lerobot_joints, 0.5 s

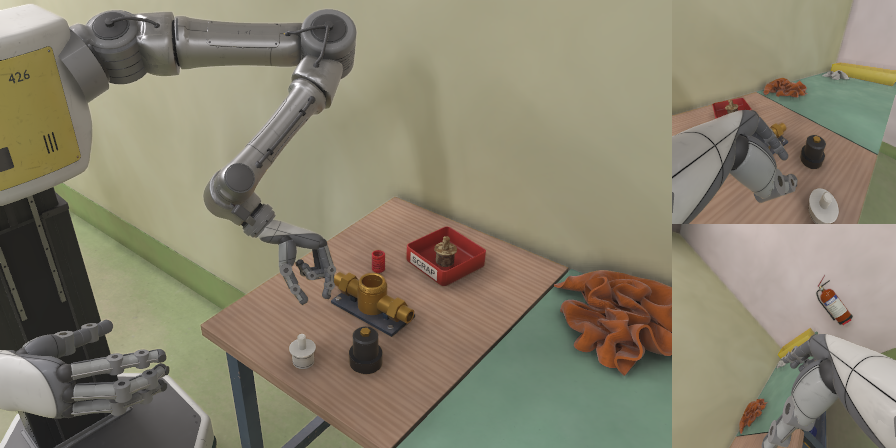R joints 32 34 -15 90 -83 40 -151, 677 -86 1129, -2 98 -18, 99 4 11, 104, tips 9 -10 133, 25 112 135, 7 113 135, -11 113 131. L joints 68 68 -93 130 -159 88 -10, 541 301 899, 55 -23 -80, -40 -92 -1, 13, tips 15 -30 134, 16 -71 136, 7 -47 80, -11 -43 71. Torso joints 755. Base. Camera 1276 -284 1665, -63 55 -55, 67 74 -3
{"right_j1.pos": 32.2, "right_j2.pos": 34.4, "right_j3.pos": -14.9, "right_j4.pos": 89.9, "right_j5.pos": -83.4, "right_j6.pos": 39.6, "right_j7.pos": -150.7, "right_grip.pos": 100, "right_thumb_x.pos": 8.8, "right_thumb_y.pos": -9.9, "right_thumb_z.pos": 133.1, "right_index_x.pos": 24.9, "right_index_y.pos": 112.2, "right_index_z.pos": 134.9, "right_middle_x.pos": 6.5, "right_middle_y.pos": 112.7, "right_middle_z.pos": 135.3, "right_ring_x.pos": -11.4, "right_ring_y.pos": 113.1, "right_ring_z.pos": 131.3, "left_j1.pos": 67.6, "left_j2.pos": 68.2, "left_j3.pos": -93.4, "left_j4.pos": 129.9, "left_j5.pos": -158.7, "left_j6.pos": 88.1, "left_j7.pos": -9.8, "left_grip.pos": 13, "left_thumb_x.pos": 15.2, "left_thumb_y.pos": -29.6, "left_thumb_z.pos": 133.7, "left_index_x.pos": 16.3, "left_index_y.pos": -71.0, "left_index_z.pos": 135.5, "left_middle_x.pos": 6.8, "left_middle_y.pos": -46.8, "left_middle_z.pos": 79.7, "left_ring_x.pos": -10.8, "left_ring_y.pos": -43.3, "left_ring_z.pos": 71.3, "t1.pos": 755.2, "forward.pos": 0.0, "left.pos": 0.0, "turn_left.pos": 0.0}

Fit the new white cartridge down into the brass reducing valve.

{"right_j1.pos": 32.2, "right_j2.pos": 34.4, "right_j3.pos": -14.9, "right_j4.pos": 90.0, "right_j5.pos": -83.4, "right_j6.pos": 39.6, "right_j7.pos": -150.7, "right_grip.pos": 100, "right_thumb_x.pos": 8.8, "right_thumb_y.pos": -9.9, "right_thumb_z.pos": 133.1, "right_index_x.pos": 24.9, "right_index_y.pos": 112.2, "right_index_z.pos": 134.9, "right_middle_x.pos": 6.5, "right_middle_y.pos": 112.7, "right_middle_z.pos": 135.4, "right_ring_x.pos": -11.4, "right_ring_y.pos": 113.0, "right_ring_z.pos": 131.4, "left_j1.pos": 66.7, "left_j2.pos": 60.7, "left_j3.pos": -92.2, "left_j4.pos": 129.2, "left_j5.pos": -158.8, "left_j6.pos": 93.9, "left_j7.pos": -8.5, "left_grip.pos": 13, "left_thumb_x.pos": 15.3, "left_thumb_y.pos": -30.2, "left_thumb_z.pos": 133.2, "left_index_x.pos": 16.1, "left_index_y.pos": -70.6, "left_index_z.pos": 135.5, "left_middle_x.pos": 6.7, "left_middle_y.pos": -46.9, "left_middle_z.pos": 79.9, "left_ring_x.pos": -10.7, "left_ring_y.pos": -43.1, "left_ring_z.pos": 71.0, "t1.pos": 755.2, "forward.pos": 0.0, "left.pos": 0.0, "turn_left.pos": 0.0}
